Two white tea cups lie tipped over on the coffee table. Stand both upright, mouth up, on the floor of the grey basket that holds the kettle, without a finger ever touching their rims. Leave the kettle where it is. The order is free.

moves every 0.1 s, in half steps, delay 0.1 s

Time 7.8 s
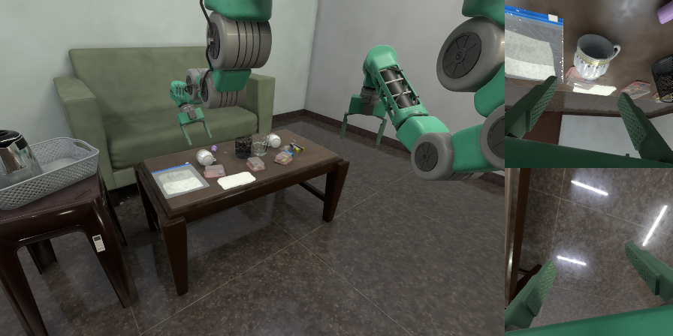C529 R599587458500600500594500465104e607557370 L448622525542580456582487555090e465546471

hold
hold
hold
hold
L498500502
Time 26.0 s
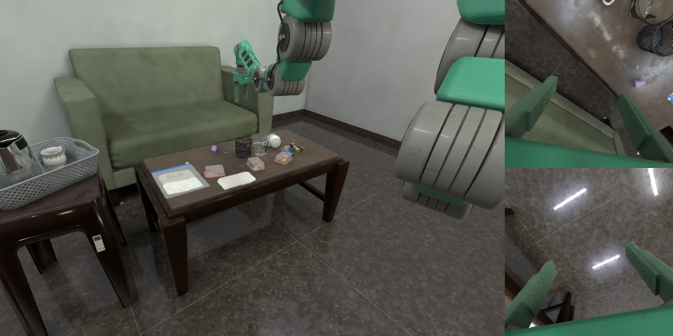C529 R645587412500600500541500409104e587557345 L493594601496600495454494411090e521548515

L581518483484532496500
L583520483485534494500
L583524482487534494500
L584528478487532494500
L583532473487532492500
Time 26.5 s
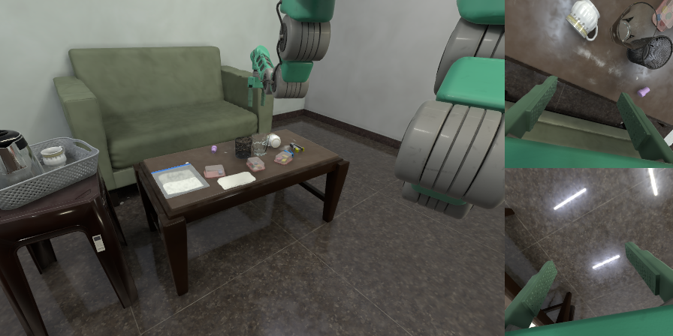C529 R645587412500600500541500409104e587557345 L515600597497599484429486431090e530550514

L581538471487534492500
L575546468487534492500
L572556466487532492500
L562562464487530492500
L539562467489526492500
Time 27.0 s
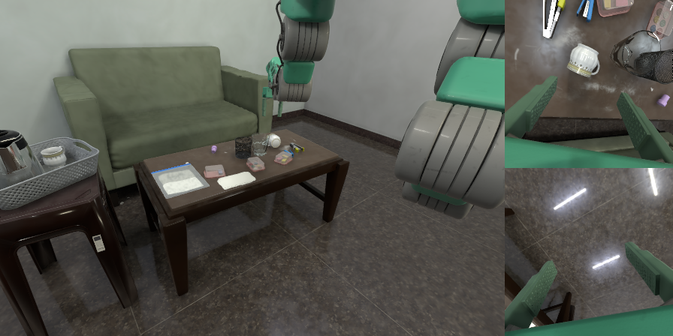C529 R645587412500600500541500409104e587557345 L535612588497596473411485457090e538555511

L518552476491520493500
L502530488495512495500
L498510498
hold
hold
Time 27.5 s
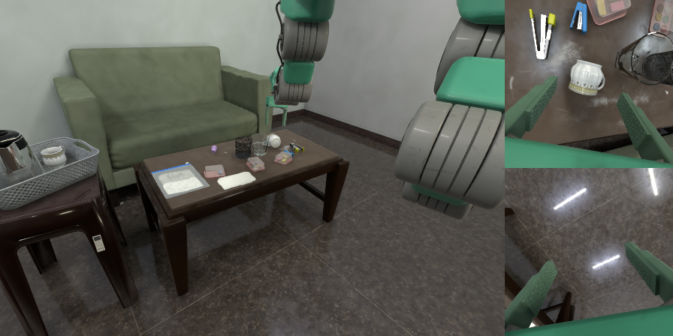C529 R645587412500600500541500409104e587557345 L539621584497595468406487470090e540559510

L501518494
L499536490
L498552484
L498556484
L499562482
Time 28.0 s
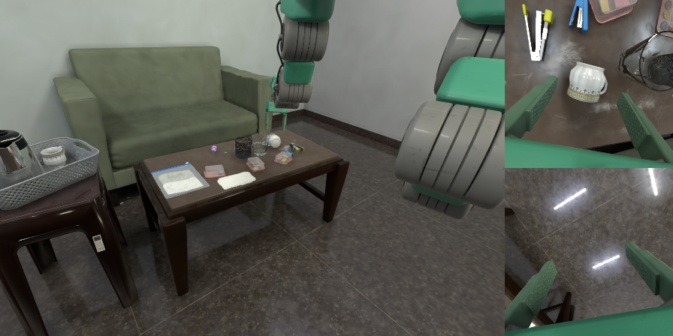C529 R645587412500600500541500409104e587557345 L539629582497595468406487469090e540562508

L499560482
L498552484
L500540488502500500500
L499526492
L499518494
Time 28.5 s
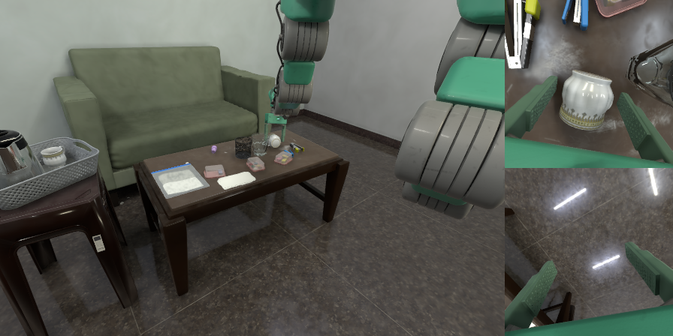C529 R645587412500600500541500409104e587557345 L538642578497595468406487469090e540567505

hold
hold
hold
L500500500500500500466
hold
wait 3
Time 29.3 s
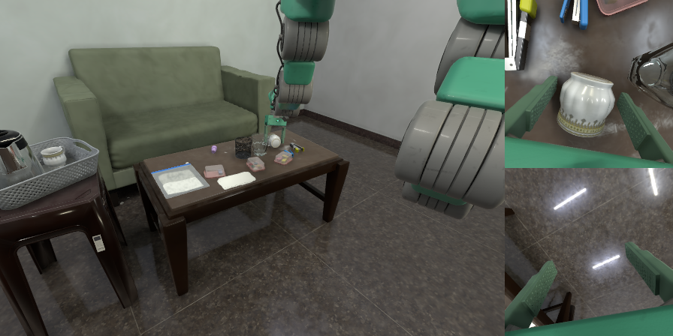C529 R645587412500600500541500409104e587557345 L538644577497595468406487469090e540568504

hold
hold
hold
hold
hold
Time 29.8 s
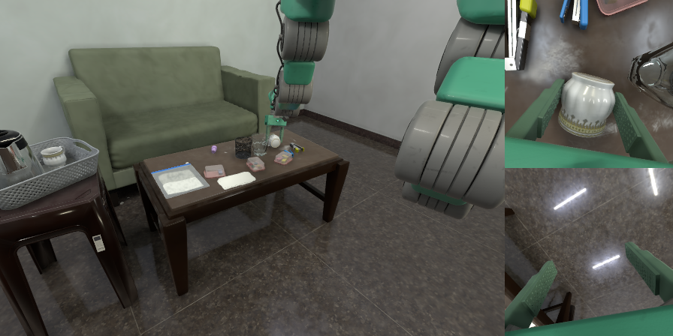C529 R645587412500600500541500409104e587557345 L538644577497595468406487469069e540568504

hold
hold
hold
hold
L502492500500496500500
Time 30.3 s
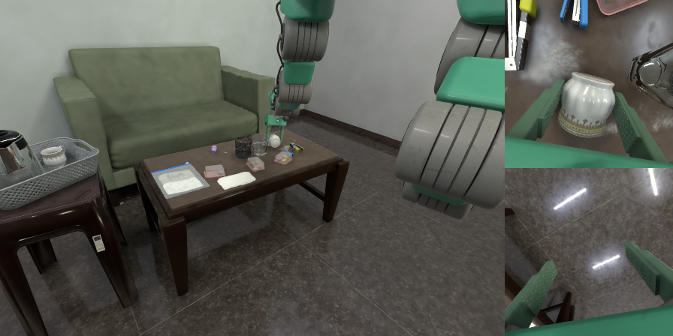C529 R645587412500600500541500409104e587557345 L538644577497595468406487469069e540568504

L504486503500490500500
L505484507500478500500
L505488509500468500500
L507492511500464500500
L509494509500464500500
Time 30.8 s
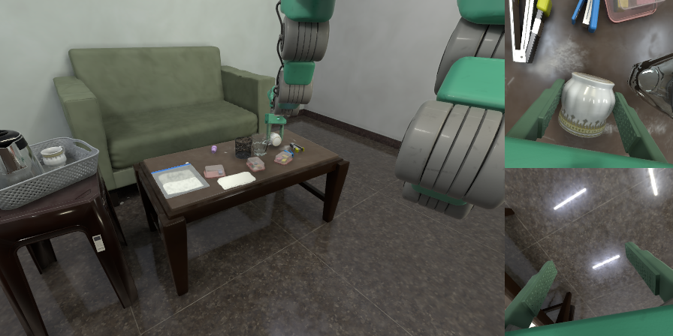C529 R645587412500600500541500409104e587557345 L539641578502595468411487456069e539567504

L509496509500464500500
L508498511500462500500
L508498511500462498500
L508496513500464498500
L508498513500464500500
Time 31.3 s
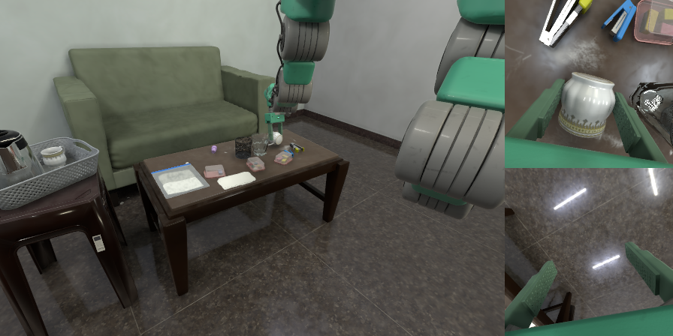C529 R645587412500600500541500409104e587557345 L541640581513595471431487428069e537565506

L508500513500464500500
L508500513500464500500
L508500511500464500500
L506500513500464500500
L506500513500462500500
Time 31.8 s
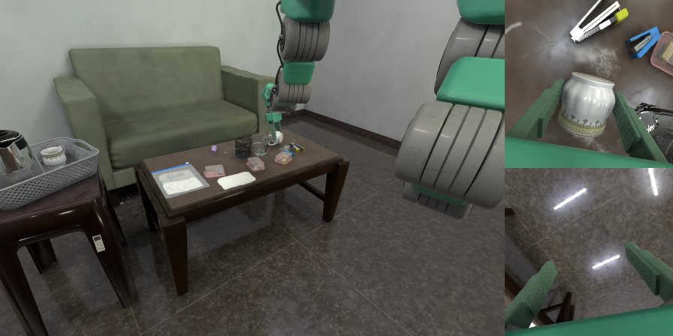C529 R645587412500600500541500409104e587557345 L544640584522595476459487410069e536564506

L508500513500462500500
L508502513500464500500
L508502513500464500500
L506502513500464500500
L504504513500464500500
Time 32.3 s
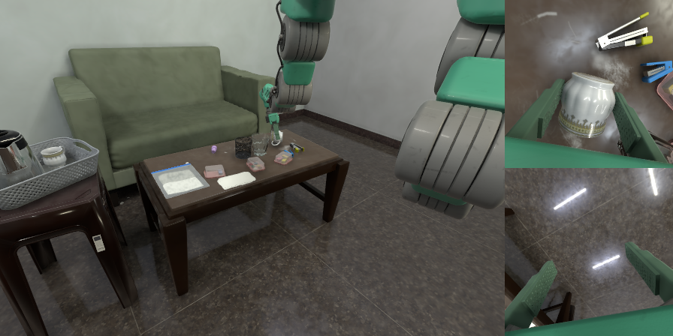C529 R645587412500600500541500409104e587557345 L546641587528595485492487401069e536565504

L505506511500466500500
L503508508500474500500
L501508506500482500500
L499508504
L500508500
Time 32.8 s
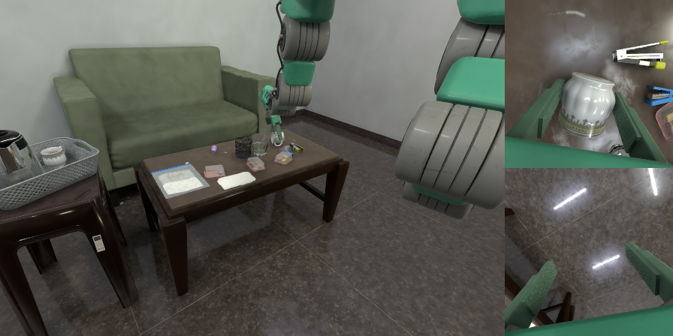C529 R645587412500600500541500409104e587557345 L547643590531595493518487403069e535567502

hold
hold
hold
L500500502500500500521
hold
L500500500
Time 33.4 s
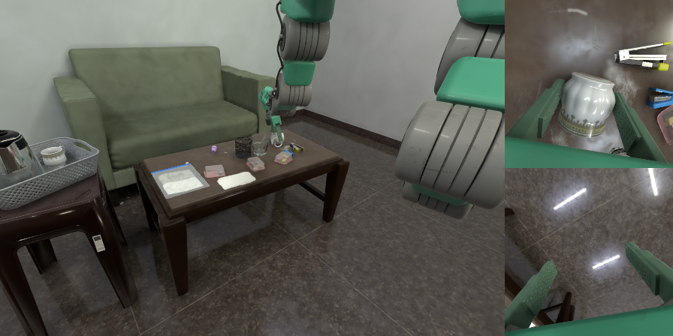C529 R645587412500600500541500409104e587557345 L547644590531595493519487403069e535567502

hold
hold
hold
hold
hold
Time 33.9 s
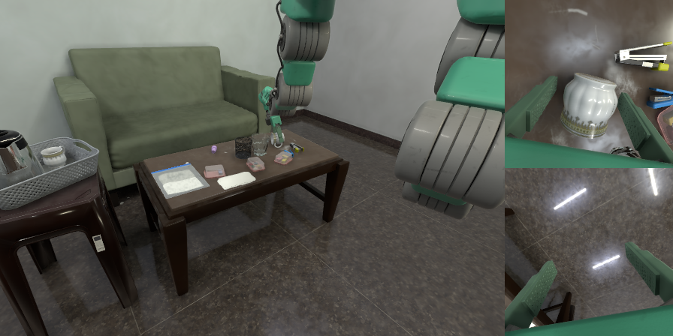C529 R645587412500600500541500409104e587557345 L547644590531595493519487403090e535567502

L500500500500500498500
L502498500501498492500
L502498500504498484500
L500496500505496477500
L500494500506496471500
L502494500507496467500
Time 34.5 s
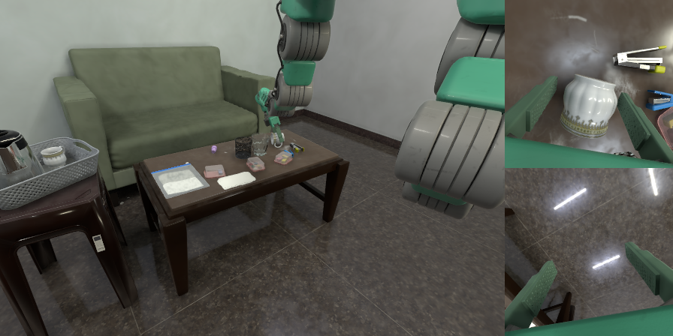C529 R645587412500600500541500409104e587557345 L547643590541591496519487403090e533568501

L502496502507496467500
L502498502507496467500
L504500503509496467500
L502502500507496467500
L502502498506496469500
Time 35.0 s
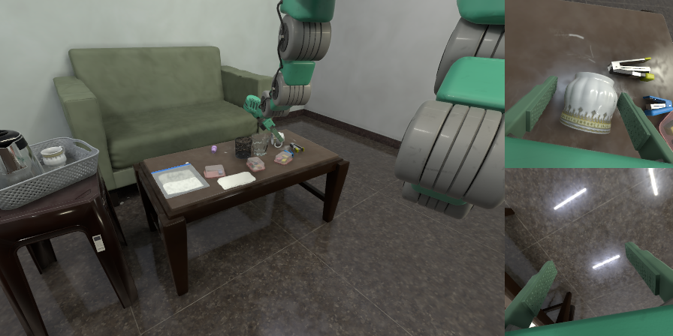C529 R645587412500600500541500409104e587557345 L547642591567575503519488403090e528568501

L502500502506496473500
L502500502505496478500
hold
hold
L500500500500500500500
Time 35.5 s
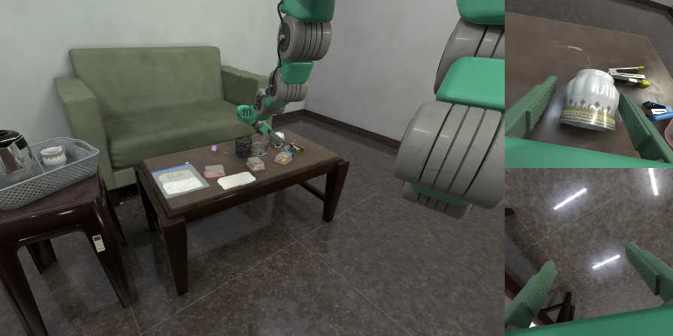C529 R645587412500600500541500409104e587557345 L548643591581558508519488403090e524567503

hold
L498500500500500500466
hold
hold
hold
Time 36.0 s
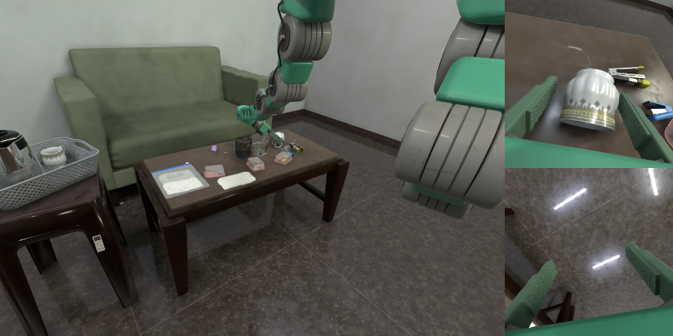C529 R645587412500600500541500409104e587557345 L548643591581558509519488403089e523567503

hold
hold
hold
hold
hold
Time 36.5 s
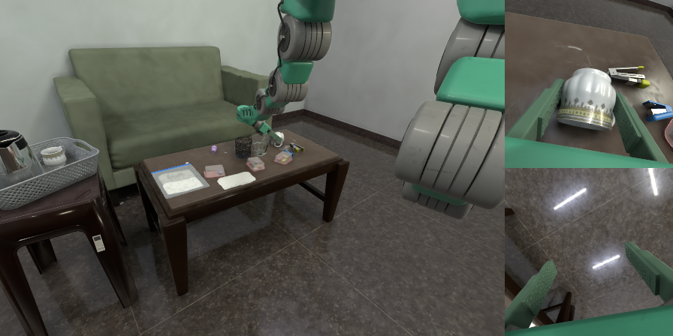C529 R645587412500600500541500409104e587557345 L548643591581558508519488403070e523567503

hold
hold
hold
L500482500
L500466500
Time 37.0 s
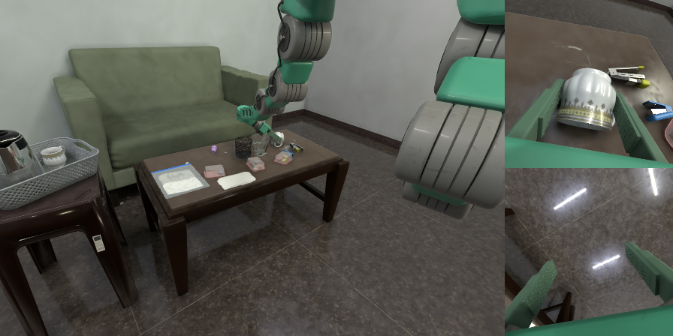C529 R645587412500600500541500409104e587557345 L548643591581558508519488403069e523567503

L498466502507502509500
L496476501514506518500
L494478501517510525500
L490476501518510527500
L484474502520512529500
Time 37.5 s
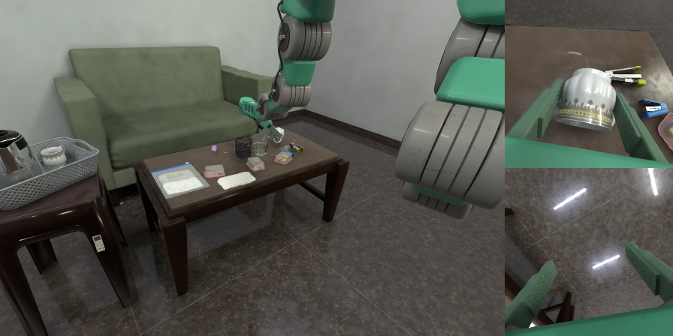C529 R645587412500600500541500409104e587557345 L547636591574567511516498401069e527570496

L479470503520512529500
L475468503520512529500
L471468502518512531500
L469468502516514531500
L465466503516514531500
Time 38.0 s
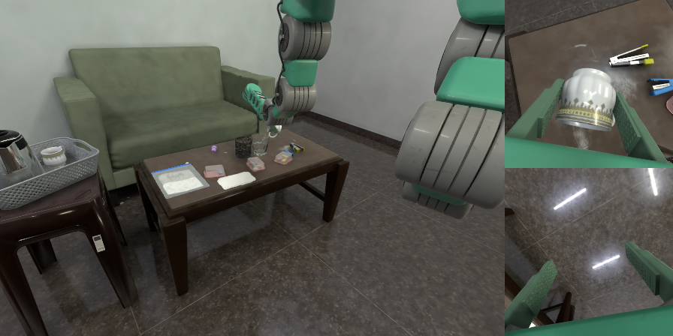C529 R645587412500600500541500409104e587557345 L541628591555582517504519402069e530573489

L461466503516516531500
L457466502516516531500
L456466500516516531500
L451464501516516531500
L449466501514516530500
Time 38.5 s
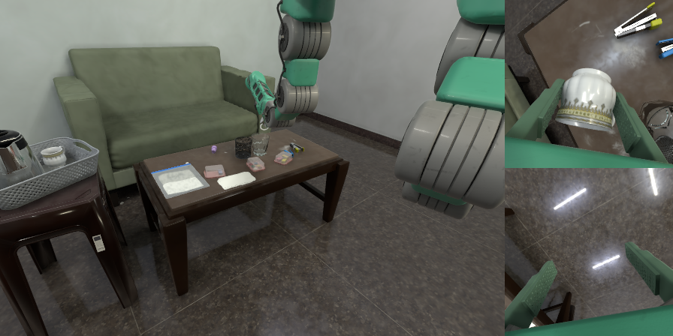C529 R645587412500600500541500409104e587557345 L530619592533591524483531407069e532574485

L445466502512516532500
L443466502512516532500
L441466504512516532500
L437466501512518532500
L435464501510518532500
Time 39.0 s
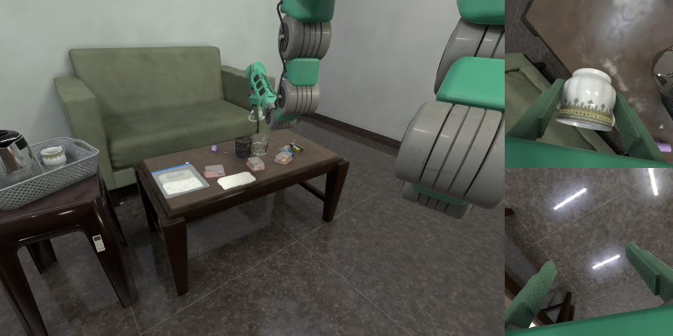C529 R645587412500600500541500409104e587557345 L516610592510594532459533415069e532574483

L433464503510516532500
L431464504509516534500
L429464502507518533500
L427466502507518533500
L423466501507516533500
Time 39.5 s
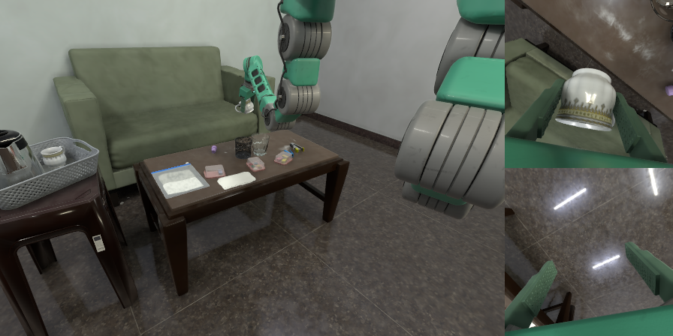C529 R645587412500600500541500409104e587557345 L498600592489591540437525426069e531575482

L421464503507516533500
L421462503505516533500
L421462503505514533500
L431468500504512529500
L447474501503510523500
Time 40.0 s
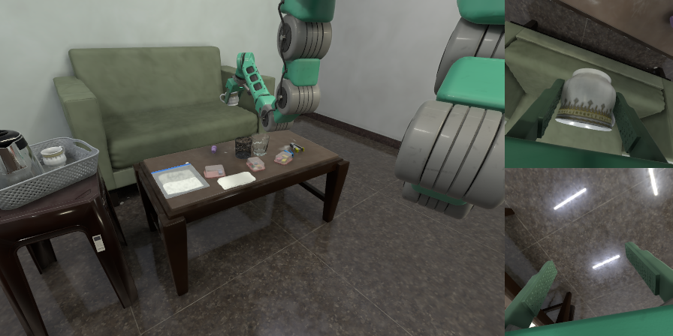C529 R645587412500600500541500409104e587557345 L477591593469582548422507438069e529576481

L472486500502506512500
L490494501
hold
hold
B499500504
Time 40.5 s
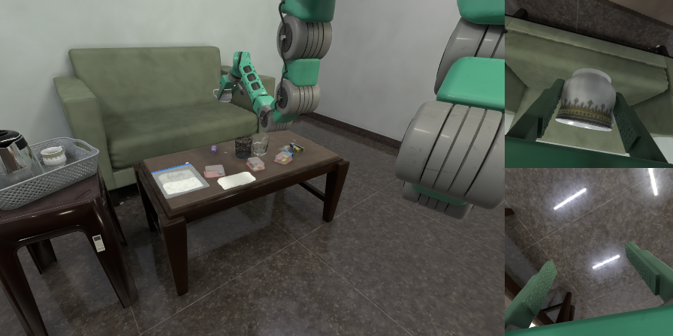C529 R645587412500600500541500409104e587557345 L470587593463578551419499442069e528576481

B495500516
B489500532
B484499548
B480499560
B478499567
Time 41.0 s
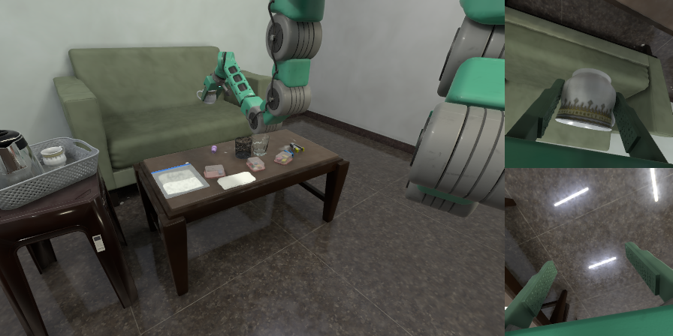C529 R639587418500600500550500414104e588557345 L445587580457578547426500433069e517576476

B477499568
B479498565
B481498558
B485499547
B490500530
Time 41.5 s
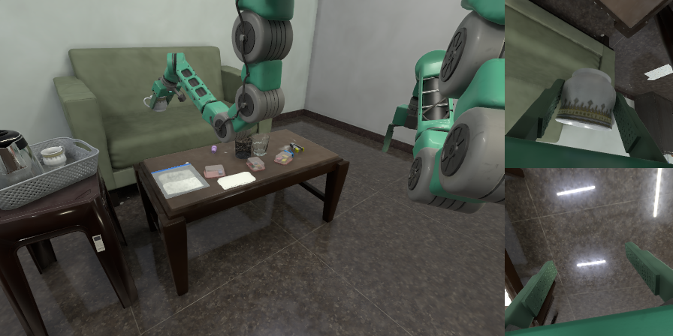C529 R622587429500600500569500428104e591557347 L395587540448578535444500417069e490576456

B496500514
B497501510
B494503521
B488504538
B482504553
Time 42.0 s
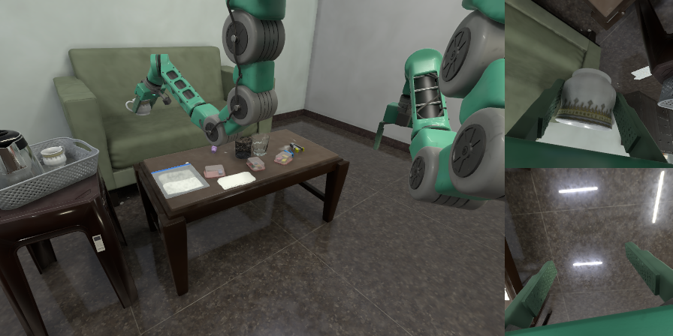C529 R617586434500600500575500434104e591557348 L382588526445578531451500413069e482576449

B478504563
B477506568
B478507567
B481506561
B484505550
